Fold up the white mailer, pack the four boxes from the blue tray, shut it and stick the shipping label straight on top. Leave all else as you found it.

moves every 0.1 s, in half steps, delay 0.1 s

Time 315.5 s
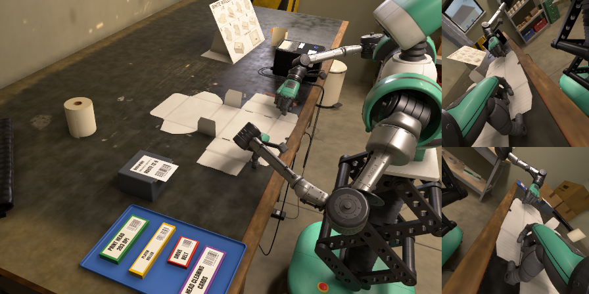C535 R576686570490598483455480413029t517515608i517574607m506543574r490540566l479539560e666632628 L543685497507598518462519410029t517485608i517426607m506456574r490460567l479461560e583653407

Rt501506499 Lt500495499
Lt501494498
R499502492t501508498 L505502507t500493498
R501496493 L505496507t500492498
R501488493t502509497 L505490507t500491497
R498480490t501510496 L506482508
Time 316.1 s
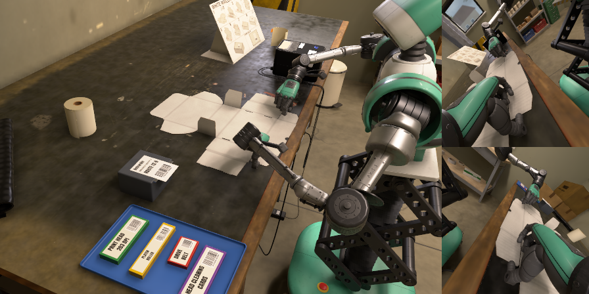C535 R576686570491598482455480413029t518515608i517574607m506543574r490540566l479539560e666631628 L543685497508598518462520410029t518484608i517426607m506456574r490460567l479461560e583653407

R496474486t501510496 L508474512t500490496
R495468482t500510495 L509468516
R493468478t501510495 L512468519t501490495
R493470472 L514472523
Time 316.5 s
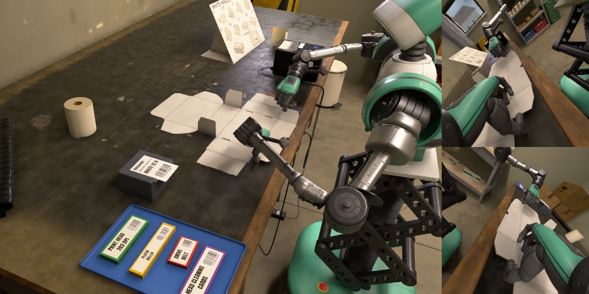C535 R576681570490598482455480413026t519517607i517574607m506543574r490540566l479539560e666630628 L543680498508598518462520410028t518483607i517426607m506456574r490460567l479461560e581652408

R491476468 L516478527
R491484471t501505499 L514484526
R503492497t501502500 L503494503503500497500
R513500525496500502500t501499502 L490500475505500497500t502500501
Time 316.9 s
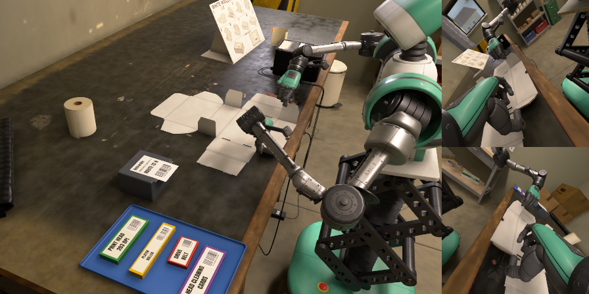C535 R574674566490598482455479413018t518525603i517574607m506543574r490540566l479539560e664630629 L545673501507598518462520410020t518475603i517426607m506456574r490460567l479461560e579652409

R516506536493500505500t499497502 L484506464508500497500t501503502
R516514533492500503500t498495503 L485516465508500497500t498505503
R511532521492500503500t497495502 L492532476508500497500t497505502
R503542511492500503500 L495540488508500497500
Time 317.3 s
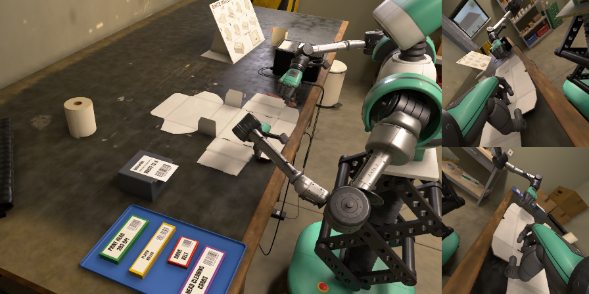C535 R577675572488597478456475414021t518523605i517574607m506543574r490540566l479539560e670628629 L542675496510597523462525411021t519477605i517426607m506456574r490460567l479461560e582651406

R500530503 L497528497t499502501
hold
L501500501
hold
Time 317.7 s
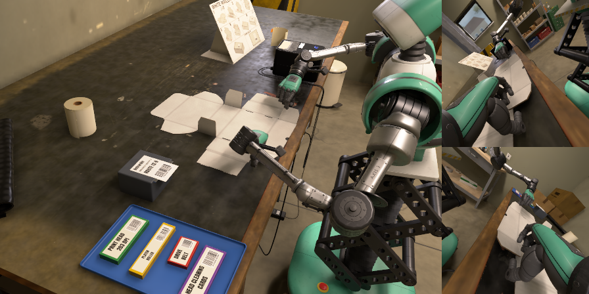C535 R578681573487596474456471415024t516520606i517574607m506543574r490540566l479539560e671629628 L542681494511596527463529412025t517480606i517426607m506456574r490460567l479461560e584653405

hold
hold
R501514499503500500500 L501516501496500502500
R503526497505500497500 L504530501493500502500
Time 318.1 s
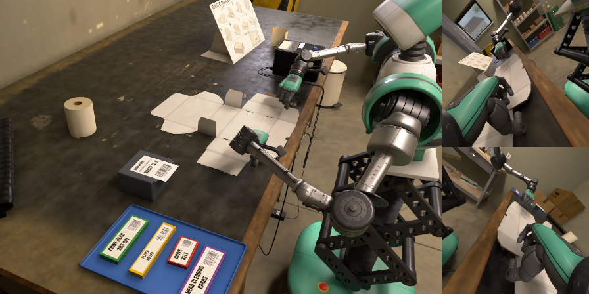C535 R578681573487596474456471415024t516520606i517574607m506543574r490540566l479539560e671629628 L542681494511596527463529412025t517481606i517426607m506456574r490460567l479461560e585653405

R503522497 L503526503
R501510496 L502512504499500501500
R497504489503500500500 L505504510497500503500
R492502479504500498500 L510502519
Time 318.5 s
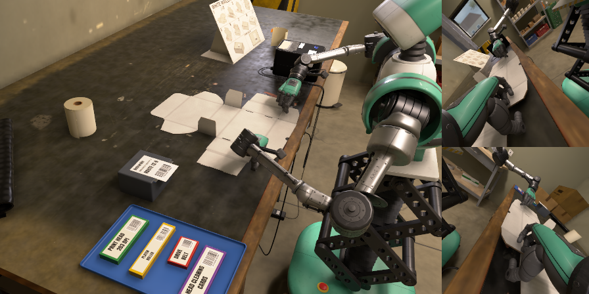C535 R578685572488597477456474414024t516520606i517574607m506543574r490540566l479539560e670630628 L542685495510597524462526411025t517481606i517426607m506456574r490460567l479461560e585654406

R487500472 L513502528497500500500
R487500472 L513502528
R492500482e486500501 L508502518
hold
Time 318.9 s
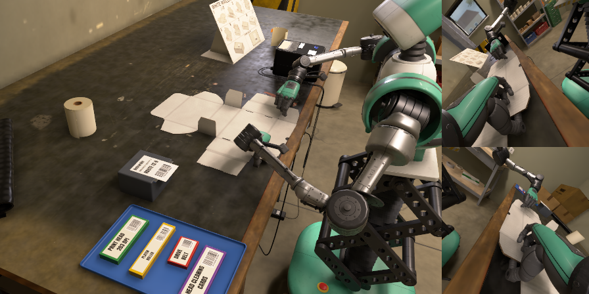C535 R576685567489597478456476414024t516520606i517574607m506543574r490540566l479539560e666633628 L545686500509597521462523410025t517481606i517426607m506456574r490460567l479461560e584655408

L501500501
hold
R500496500 Lt499499500
R497484497499500501500 L501486501503500500500
R495470493497502503500 L502472504504500498500
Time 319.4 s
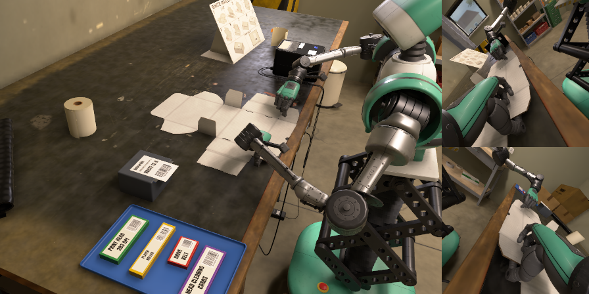C535 R576685567489597478456476414024t516520606i517574607m506543574r490540566l479539560e666632628 L545685501509597522462524410025t516481606i517426607m506456574r490460567l479461560e583656409

R492460488497506500500 L503460511504496498500
R488458481499512499500 L507456522501490499500t501500500
R483462474500522500500 L509458532500480500500
R481468470500532500500 L509466538500468500500
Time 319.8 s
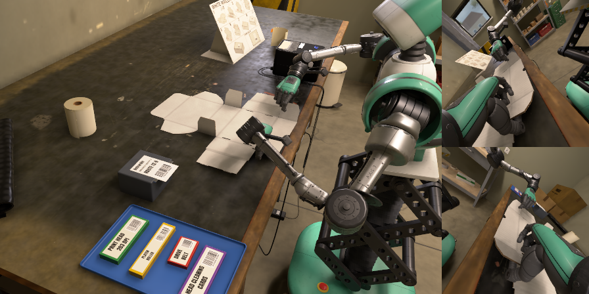C535 R574678564487597477452474416024t516519606i517574607m506543574r490540566l479539560e665631628 L546678503510597524466526410025t516480607i517426607m506456574r490460567l479461560e582655409

R480474471500536500500 L509474535500464500500e503488487
R481482473500536500500 L509480535501462501500
R483490474500536500500 L507488531501462501500
R483496477500538500500 L506494529501462501500
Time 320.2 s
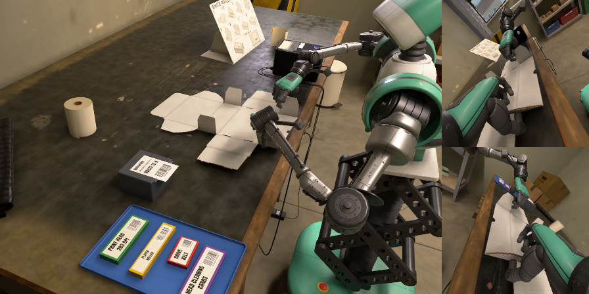C535 R569672559482597482433475431024t516519606i517574607m506543574r490540566l479539560e664629629 L547672511503597525489525404025t517481607i517426607m506456574r490460567l479461560e582653407

R483498477499538501500t502503498 L506498529503462500500r500500499
R483500477499538501500t503505497r500499499 L509500529503462500500t502496497
R485506478500538500500t503504498 L506506527501462501500t502497497
R485512481500538500500t502502499 L504510525501462501500t502497498r500501499
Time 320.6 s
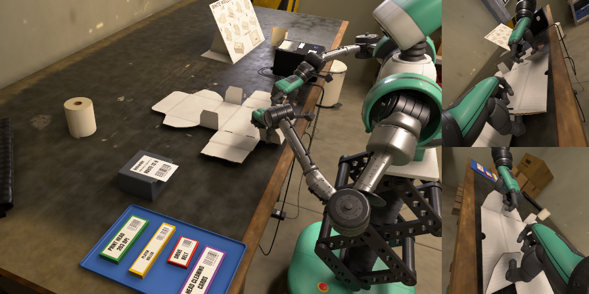C535 R565672554478597487417474451024t516519606i517574607m506543574r490541566l479539560e660633628 L548672517496597525516525405026t516482607i517426607m506456574r490459567l479461560e584654407

R486514482500538500500 L504514522500462500500
R486516482500538500500 L504516522500462500500
R486528482500538500500t499499500 L504526522500462500500
R486540482500536500500t499498501e461550468 L504536520500464500500
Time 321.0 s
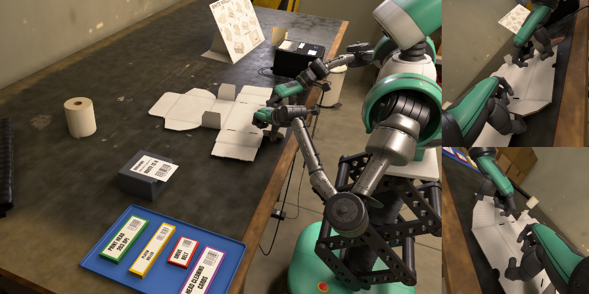C535 R562674551475597493406474476022t518521605i517574607m506543574r490540566l479539560e653642624 L549675522490597523541526413023t518479605i517426607m506456574r490460566l479461560e586661412

R491546486500526500500t499498501 L505542515499474501500t498501501
R494538492503514500500t499499501 L505538510499486501500
R500490500503500500500 L500490503499500501500
R501440508500488500500 L494440495501514501500
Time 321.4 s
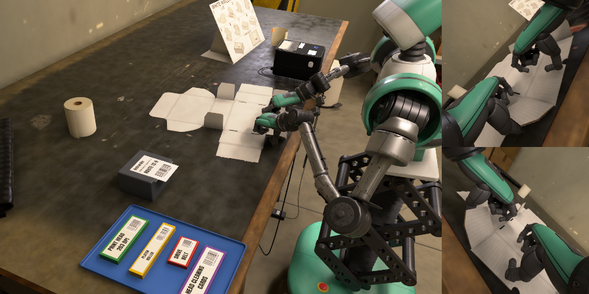C535 R560682548474597498404474494024t517519606i517574607m506543574r490540566l479539560e647651618 L550683525485597521557525422024t517480606i517426607m506456574r490460566l479461560e591669417

R503422518500478500500 L485422487500522500500t500501500
R503432527500470500500 L479434481499528499500
R504452535500466500500 L474452475500534500500
R503468542500462500500 L470468471500538500500
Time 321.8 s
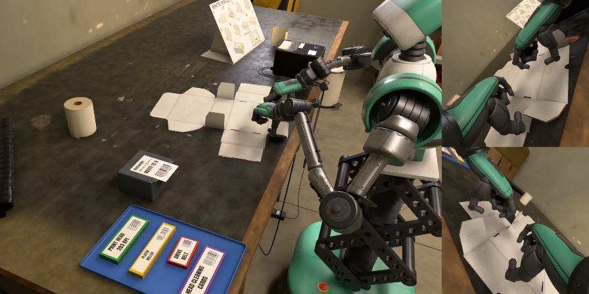C535 R560669551474597495405474480024t517519607i517574607m506543574r490540566l479539560e649642623 L547669523488597522546525415025t517481606i517426607m506456574r490460566l479461560e583662415

R503474545500460500500 L468474469500538500500
R503476548500460500500 L465476467500538500500
R503484556499462499500 L459484461501540499500
R503494569497462500500 L450494453500540497500
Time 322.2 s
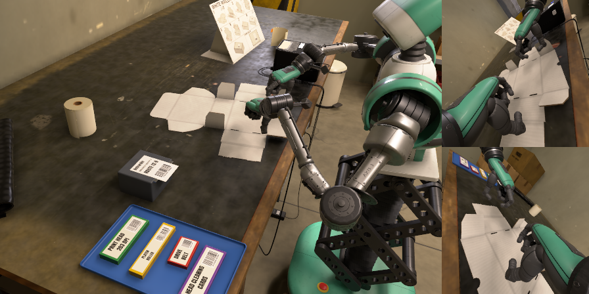C535 R561663560477597489415475454024t517519607i517574607m506543574r490540566l479539560e659631628 L541663516494597525520526405025t517481606i517426607m506456574r490460566l479461560e579653410

R502508588499462501500 L439508443499538499500
R503522602500460500500 L427522432500538500500
R504528607500460500500 L422528428500540500500
R505528606500460500500 L421528427500540500500
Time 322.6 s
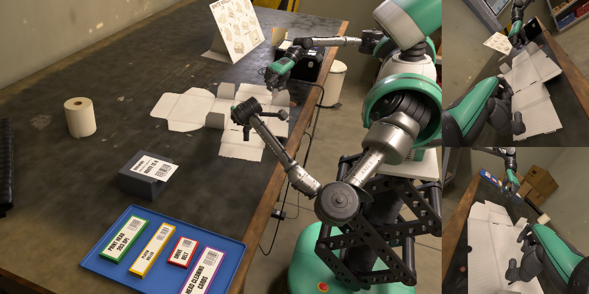C535 R562665578482597482431475432024t517519607i517574607m506543574r490540566l479539560e665628629 L528665504502597526492526404025t517481606i517426607m506456574r490460566l479461560e576651412

R505534603500462500500e476512497 L424532429497538500500
R503542596501466499500 L430540435496532502500
R496558574505478497500 L443556455492522503500
R491568546508490494500 L457568476489510503500
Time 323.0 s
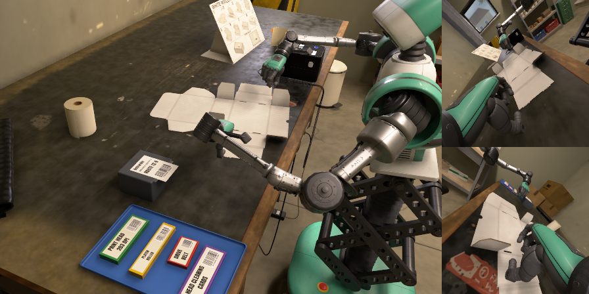C535 R563672600487597478452474416024t517519607i517574607m506543574r490540566l479539560e660631628 L512672489509597525467526409025t517481606i517426607m506456574r490460566l479461560e568649420

R494550522508496494500 L478548491
L494518498
L501502499497500503500
hold
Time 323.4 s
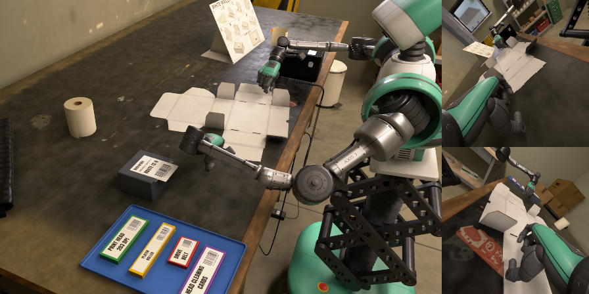C535 R562681606491598481455479413024t517519607i517574607m506543574r490540566l479539560e655634627 L506681486509598520462522410025t517481606i517426607m506456574r490460566l479461560e565649425

hold
hold
R500460500
R500420497
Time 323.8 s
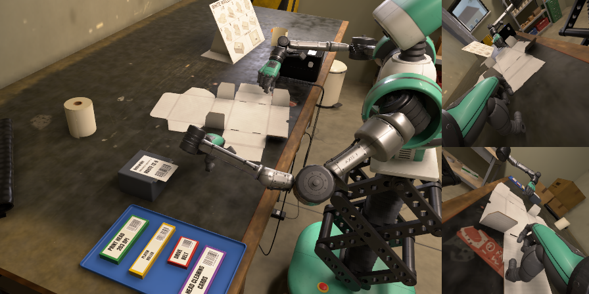C535 R562681606491598481455479413024t517519607i517574607m506543574r490540566l479539560e656634627 L506682486508598519462521410025t517481606i517426607m506456574r490460566l479461560e565649425

R495406488500496500500
R486418471500492500500
R468450445500488500500
R453480423500482500500e435504485
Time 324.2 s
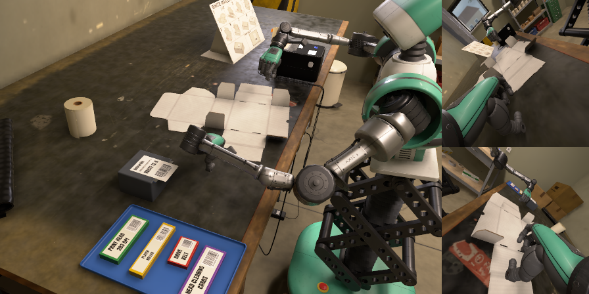C535 R560664603491598481457479412024t517519607i517574607m506543574r490540566l479539560e653630628 L506681486508598519462521410025t517481606i517426607m506456574r490460566l479461560e565649425

R448494411500480500500
R448498411500480500500
R451510414500480500500
R456524423500482500500
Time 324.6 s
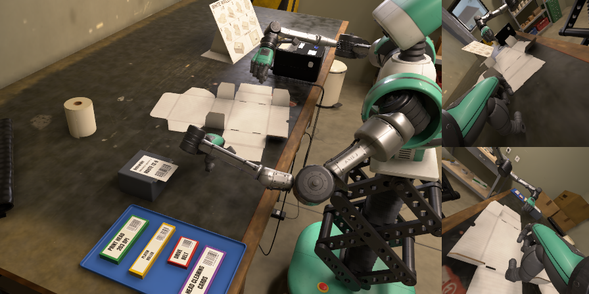C535 R551661588493598480468479407024t517519607i517574607m506543574r490540566l479539560e638632623 L506682486508598519462521410025t517481606i517426607m506456574r490460566l479461560e565649425

R472550451499488501500
R487572478e489522485
R497582495
R500580500
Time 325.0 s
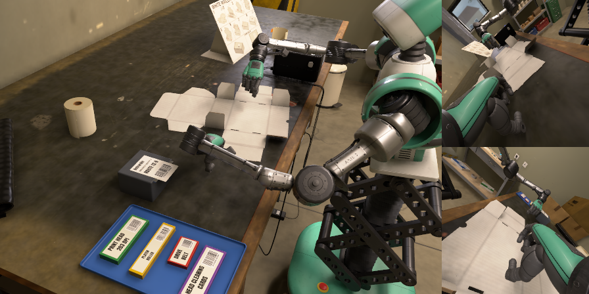C535 R543672575496598479479479405024t517519607i517574607m506543574r490540566l479539560e628637617 L506682486508598519462521410025t517481606i517426607m506456574r490460566l479461560e565649425

R501564501
R500542500
R500520500
hold
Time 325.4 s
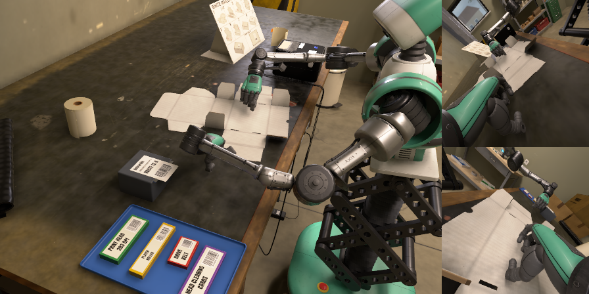C535 R543685575496598479479478405024t517519607i517574607m506543574r490540566l479539560e629641615 L506682486508598519462521410025t517481606i517426607m506456574r490460566l479461560e565649425

hold
hold
L499460499
L501420501
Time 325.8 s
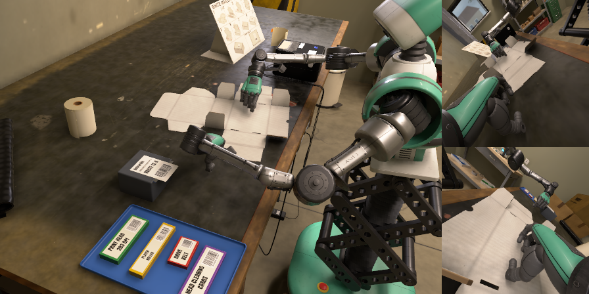C535 R543686575495598479479479405024t516520606i517574607m506543574r490540566l479539560e629642615 L506681486508598519462521410025t517481606i517426607m506456574r490460566l479461560e565649425

R501502501500500500500 L510404506500498500500
L525416514501496499500
L551448530501492499500
L578480545501490499500
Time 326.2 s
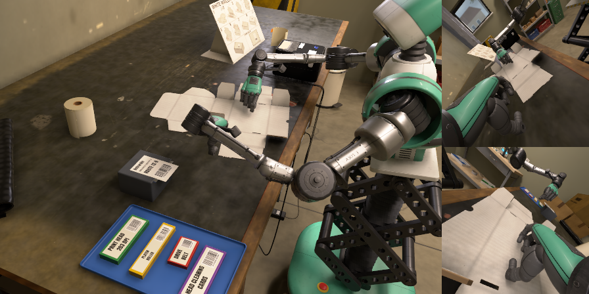C535 R543686575495598480479479405024t516520606i517574607m506543574r490540566l479539560e629642615 L509664487508598520463521409025t517481606i517426607m506456574r490460566l479461560e564645423

L590496553501488499500
L591498554504486498500
L592500553504486498500
Rt500499501 L592500553504488498500
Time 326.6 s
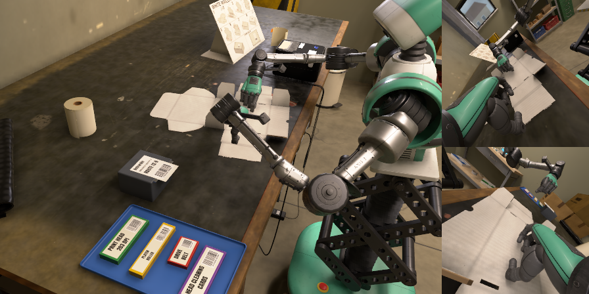C535 R543686575495598480479479405023t516520606i517574607m506543574r490540566l479539560e629642615 L526661498506598521472522407025t517481606i517426607m506456574r490460566l479461560e572649415

L590500553504488498500e527506473
L590502553504488498500
L587512550504488498500
R500502500 L576524544504488498500
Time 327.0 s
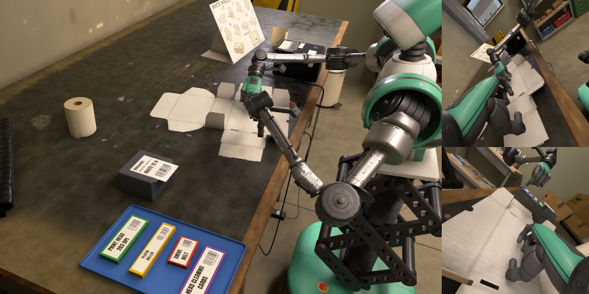C535 R543686575495598480479479405024t516520606i517574607m506543574r490540566l479539560e629642615 L543661507505597523479524405025t517481606i517426607m506456574r490460566l479461560e578651410

L547550526
L518574510
L503586503
Rt500499500 L500582500
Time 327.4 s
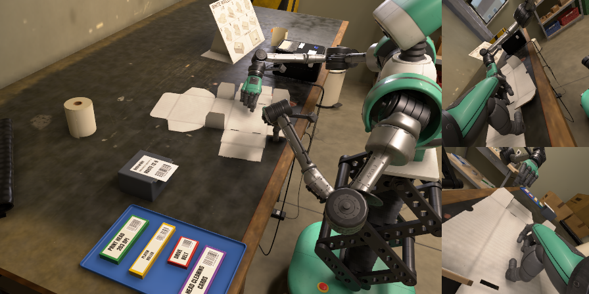C535 R543686575495598480479479405024t516520606i517574607m506543574r490540566l479539560e629642615 L557671515504597525486525404025t517481606i517426607m506456574r490460566l479461560e583655408

L499550499
L500518500
hold
Rt500499501
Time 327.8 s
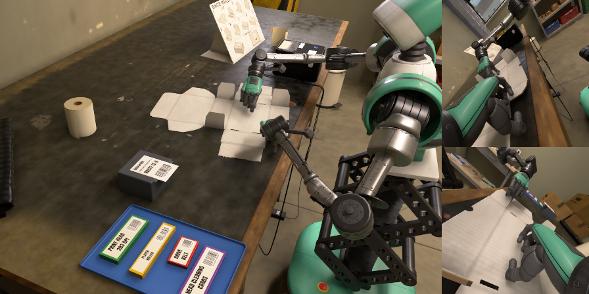C535 R543686574495598480479479405024t516519606i517574607m506543574r490540566l479539560e629642615 L557682515504597526486526404025t517481606i517426607m506456574r490460566l479461560e587657407

L500498503
L503498518
L505500537
L507500546
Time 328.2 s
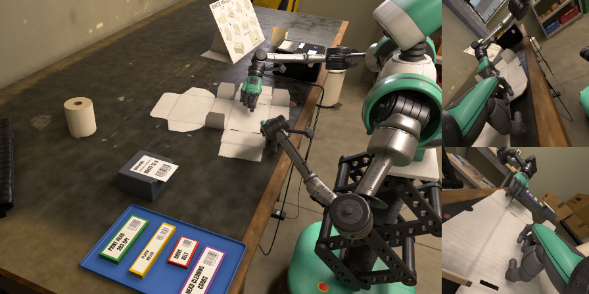C535 R543686574495598480479479405024t516519606i517574607m506543574r490540566l479539560e629642615 L557682517504597526486526404025t517481606i517426607m506456574r490460566l479461560e586658409

Rt501499500 L507498546
L505498528
hold
Rt502499501 L500500500
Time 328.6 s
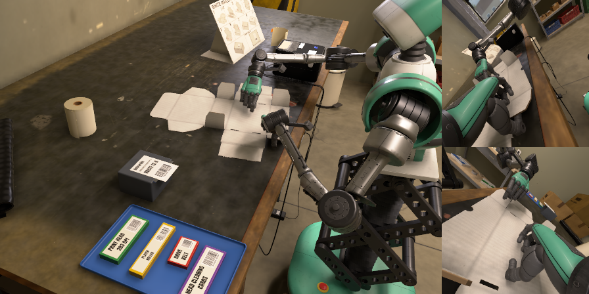C535 R543686575495598480479479405024t517520606i517574607m506543574r490540566l479539560e629642615 L558682525504597525486525404025t517481606i517426607m506456574r490460566l479461560e583662416

hold
L500496500500498500500
L502480504500496500500
L501462511500492500500
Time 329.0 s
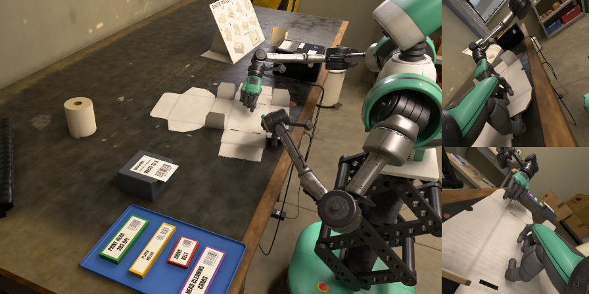C535 R543686575495598480479479405024t517519606i517574607m506543574r490540566l479539560e629642615 L559682525504597525487526404025t517481606i517426607m506456574r490460566l479461560e583662416

L499458526500480500500
L499464537500470500500t501500500
L501474541500464500500
Rt502499500 L500480540500462500500
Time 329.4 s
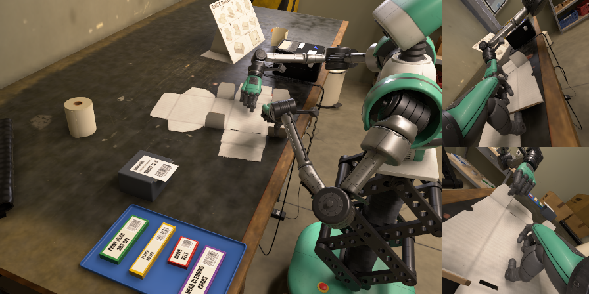C535 R543686574495598480479479404024t517519606i517574607m506543574r490540566l479539560e629642615 L558674531500597525503525403025t517481606i517426607m506456574r490460566l479461560e580663420

L499486534501462501500t500499500
L499494528501462501500
L497498527501462501500
L497500527500462500500
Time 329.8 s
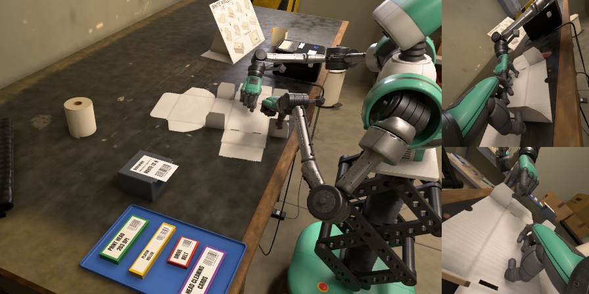C535 R543686574495598480479479404024t518519606i517574607m506543574r490540566l479539560e629642615 L558672538493597525530526408025t517481606i517426607m506456574r490460566l479461560e580667427

L499506526500464500500
L499512526499464501500
L499516523499462501500t500499500
L499516523499462501500t499500500
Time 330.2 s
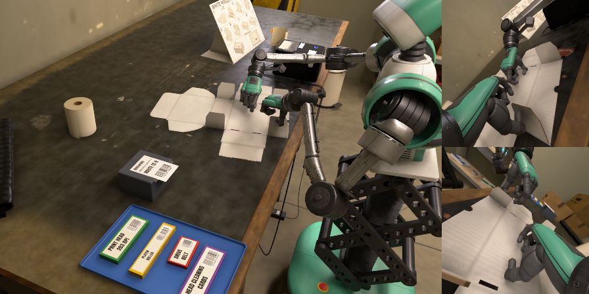C535 R543686574495598480479479404024t518519606i517574607m506543574r490540566l479539560e629642615 L557673543486597522554526419025t517480606i517426607m506456574r490460566l479461560e583673437

L500526524500462500500
L500538524500464500500
L501546517499474501500
L499540510499486501500
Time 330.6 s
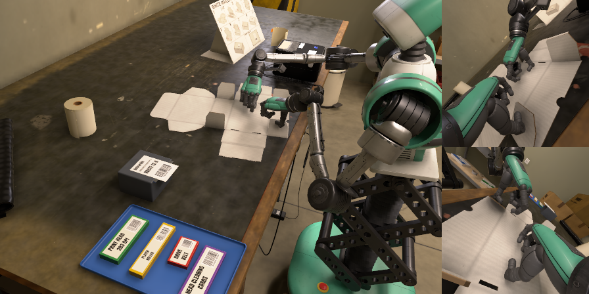C535 R543686575495598480479479404024t518519606i517574607m506543574r490540566l479539560e629642615 L557679548481597517573525437025t516480606i517426607m506456574r490460566l479461560e588678447

L496494502499500501500t500500501
L496446496500512500500
Rt502500501 L491426489500520500500
L486432485500524500500
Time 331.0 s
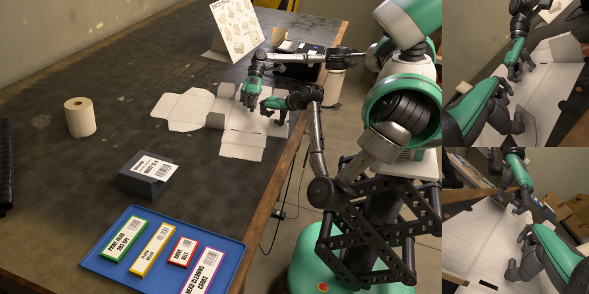C535 R543686574495598480479479404024t518519606i517574607m506543574r490540566l479539560e629642615 L556675548481597518572526435025t516480607i517426607m506456574r490460566l479461560e588678449

L482450478500530500500
L477466474500534500500
L474474472500536500500
L474474472500536500500
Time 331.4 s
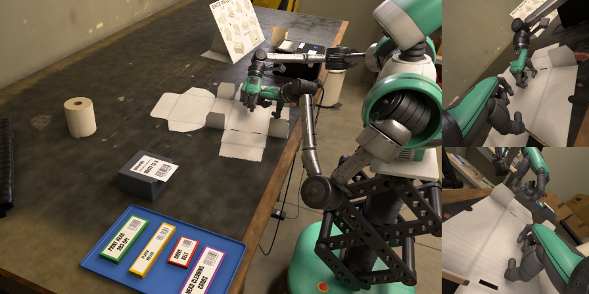C535 R543686575495598480479479405024t518520606i517574607m506543574r490540566l479539560e629642615 L552666544485597521555525420025t516480607i517426607m506456574r490460566l479461560e581674445

L476474470500536500500
L477476474501532499500
L485484484501520499500
hold
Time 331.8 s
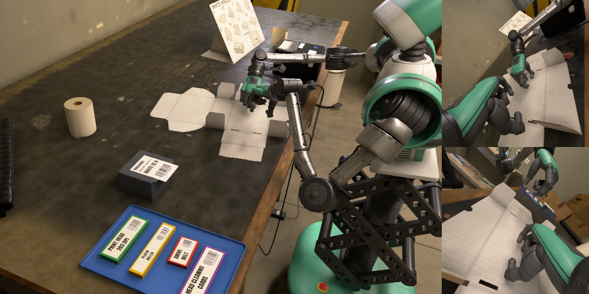C535 R543686575495598480479479404024t518519606i517574607m506543574r490540566l479539560e629642615 L547660538491597524534526410025t516480607i517426607m506456574r490460566l479461560e576668437

hold
Rt501499500
R503496500 L503500500500502500500
R503462500 L512502495496512499500
R501424501e499468513 L522502490490522499500
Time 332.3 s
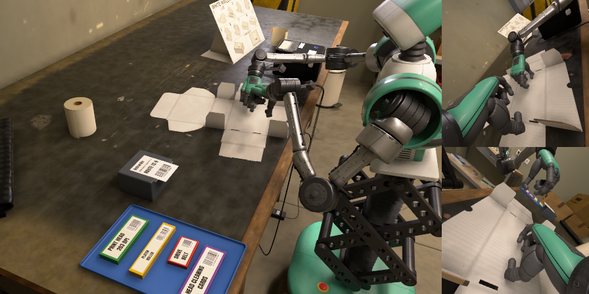C535 R543686574495598480479479404024t518519606i517574607m506543574r490540566l479539560e629642615 L547660538491597524532526409025t516480607i517426607m506456574r490460566l479461560e576668437

R503402500500500500500t498501500 L528502487487528499500
R509406502 L529502486487530499500
R534430519504498498500t498501500 L528504487489530498500
R562456536510498498500 L528504487489530498500
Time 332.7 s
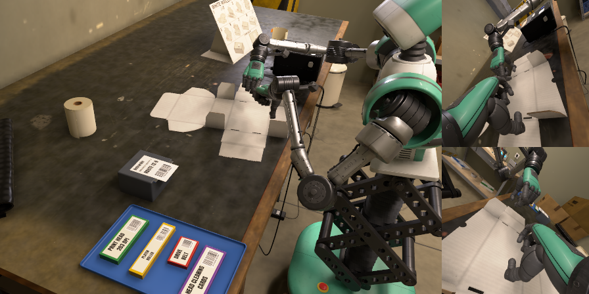C535 R544668575495598480479479405024t518519606i517574607m506543574r490540566l479539560e629635618 L552661535496598518514518403025t516480607i517426607m506456574r490460566l479461560e574665436

R581480548513498498500t499500500 L529504488487530499500
R588494551514496496500 L529506488489528498500
R590504553512496495500e578476529 L525512490489524498500
R582512549512496495500 L521524492490520499500
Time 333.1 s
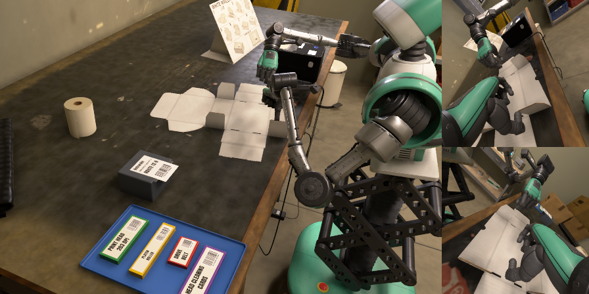C535 R559662584496599489480488403024t516520606i517574607m506543574r490540566l479539560e642631625 L558662532499600510493510401025t516480607i517426607m506456574r490460566l479461560e571663436

R554534532 L512538495496512499500
R523558513504498498500 L505552497499506499500
R503566503 L499554499499502499500
R497556500 L499548499
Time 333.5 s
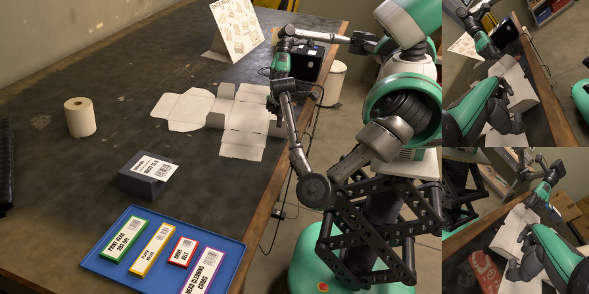C535 R571667591498600494482494402024t516520606i517574607m506543574r490540566l479539560e654629628 L562668531501600506483506402025t516480607i517426607m506456574r490460566l479461560e573664434

R500532500 L500528500
hold
hold
R500500500
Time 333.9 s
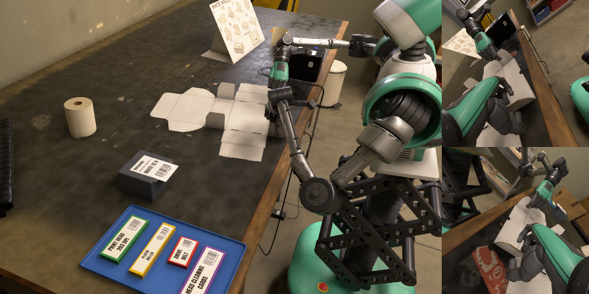C535 R571676591499600495482495402024t516520606i517574607m506543574r490540566l479539560e654631628 L561677531501600505482505402025t516480607i517426607m506456574r490460566l479461560e576666433

Rt500502500i500498500 L500500500t501497499i500502500
Rt500504500i500495500 Lt501494499i500505500
hold
Rt501504500i501495500 Li500505500
